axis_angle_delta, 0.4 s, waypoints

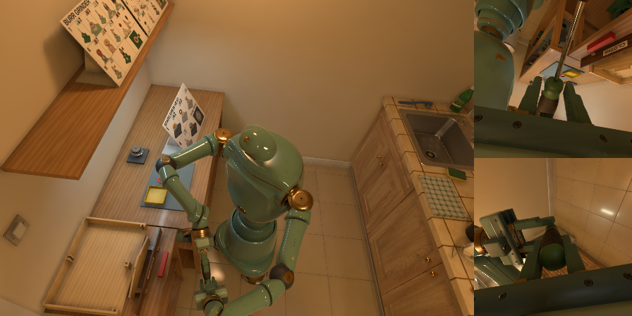R 531 148 1082, 41 69 -60, -31 -51 -80, 29. L 555 188 1053, -39 -64 -66, 86 -52 0, 34. Camera 761 433 2195, -49 -41 -77, -71 70 7

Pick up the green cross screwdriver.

right position: 0.0 0.0 0.0; rotation: -0.06 -0.87 -0.49 0.2; gripper: 0.0
left position: -0.1 -0.1 0.0; rotation: -0.01 0.80 -0.60 0.1; gripper: 8.5
